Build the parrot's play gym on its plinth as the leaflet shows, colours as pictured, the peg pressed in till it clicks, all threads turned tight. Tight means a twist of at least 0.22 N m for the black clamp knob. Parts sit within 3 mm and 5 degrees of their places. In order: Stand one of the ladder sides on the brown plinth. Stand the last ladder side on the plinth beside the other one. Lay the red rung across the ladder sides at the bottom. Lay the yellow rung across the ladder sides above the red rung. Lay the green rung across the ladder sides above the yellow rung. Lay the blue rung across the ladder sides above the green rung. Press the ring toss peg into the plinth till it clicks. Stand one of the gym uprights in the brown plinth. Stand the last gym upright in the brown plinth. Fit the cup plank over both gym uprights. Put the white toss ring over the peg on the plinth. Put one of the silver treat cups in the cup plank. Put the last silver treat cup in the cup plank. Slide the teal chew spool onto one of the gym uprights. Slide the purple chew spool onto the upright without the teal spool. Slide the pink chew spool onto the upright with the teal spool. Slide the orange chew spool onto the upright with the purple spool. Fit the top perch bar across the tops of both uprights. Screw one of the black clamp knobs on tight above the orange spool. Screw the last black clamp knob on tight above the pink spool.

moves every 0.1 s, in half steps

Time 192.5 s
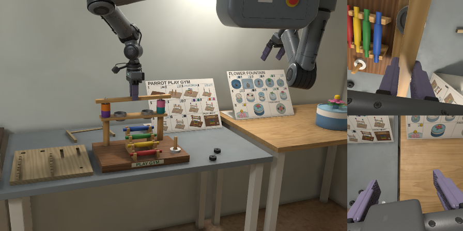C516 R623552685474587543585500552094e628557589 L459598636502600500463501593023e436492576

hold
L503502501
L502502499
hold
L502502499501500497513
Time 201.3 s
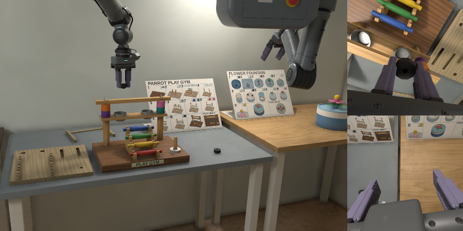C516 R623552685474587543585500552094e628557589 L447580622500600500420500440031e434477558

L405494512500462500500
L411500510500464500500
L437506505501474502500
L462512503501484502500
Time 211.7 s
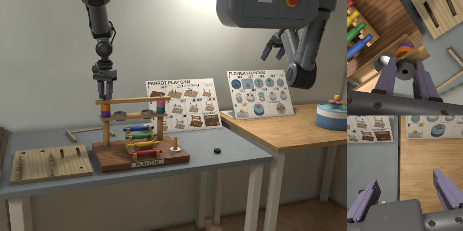C516 R623552685474587543585500552094e628557589 L429595624499600500414500551030e434485563

L502500499499602498500
L502500499499604498500
L502500499499604498500
L502500499499602498500
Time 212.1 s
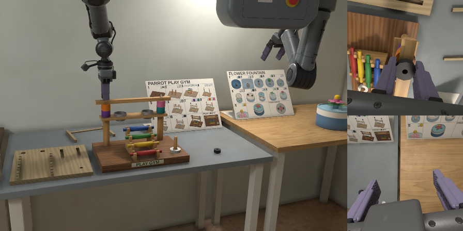C516 R623552685474587543585500552094e628557589 L429595624499600500476499597030e434484563

L502500499497602499500
L502500499497602499500
L502500499497602499500
L501500497497602499500
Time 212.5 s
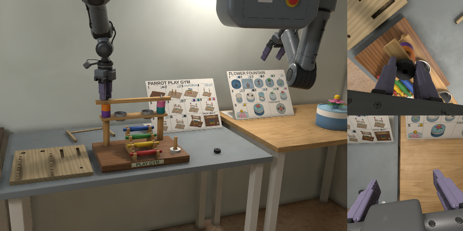C516 R623552685474587543585500552094e628557589 L429595624499600501551500586030e434484563

L501500497497604499500
L501500497497604499500
L499500498497602499500
L499500498498602501500
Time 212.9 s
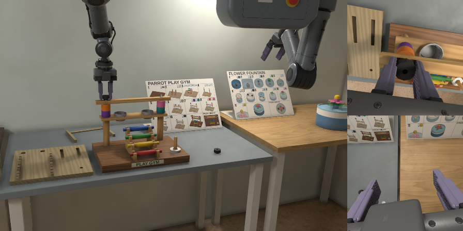C516 R623552685474587543585500552094e628557589 L429595624500600501597500524030e434484563

L501500497498602501500e499496506
L499500498498602501500
L500500500498602501500
L500500500498604501500
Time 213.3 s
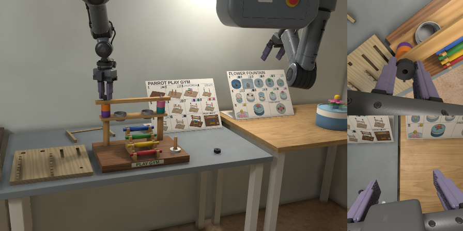C516 R623552685474587543585500552094e628557589 L429595624500600501586500448030e434483563

L499500498498604501500
L499500498500602500500
L499500498500594500500
L500500500500558500500
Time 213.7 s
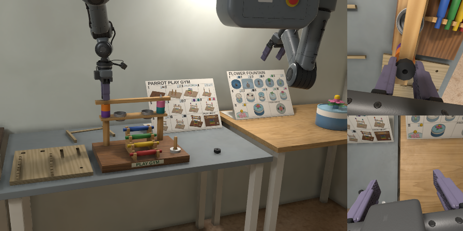C516 R623552685474587543585500552094e628557589 L429595624501600500536500407030e434483563

L500500500500520500500
hold
hold
L500500500500500500510
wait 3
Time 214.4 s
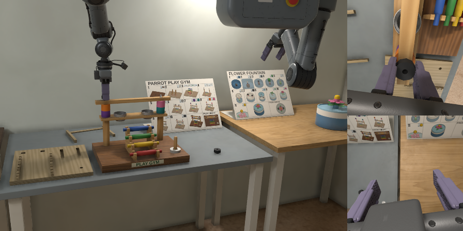C516 R623552685474587543585500552094e628557589 L429595624501600500527500404036e434483563

hold
hold
L500500500500494500500
L500500500500456500500
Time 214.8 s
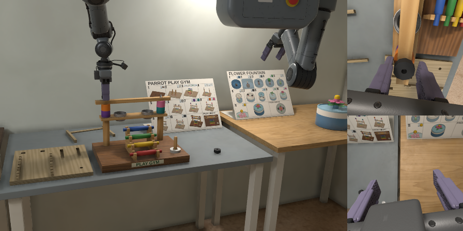C516 R623552685474587543585500552094e628557589 L429595624501600500529500404040e434483563

L500500500500418500500
L500500500500402500500
L498500501500398500500
L500500500500396500500
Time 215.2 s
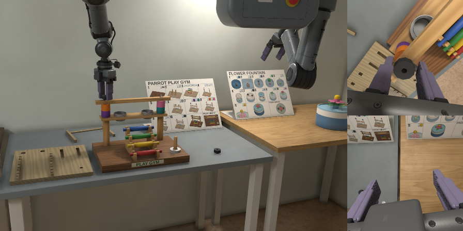C516 R623552685474587543585500552094e628557589 L429595624501600500578500437040e434484563

L500500500500396500500
L500500500500398500500
L500500500500398500500
L501500502500398500500
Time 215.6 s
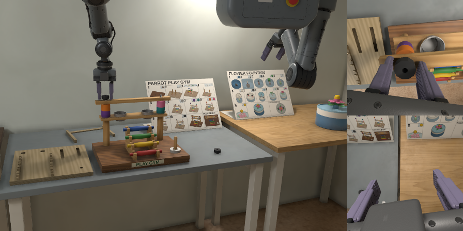C516 R623552685474587543585500552094e628557589 L429595624500600501599500511040e434484563

L500500500500398500500
L500500500500398500500
L500500500498398501500
L500500500498398501500
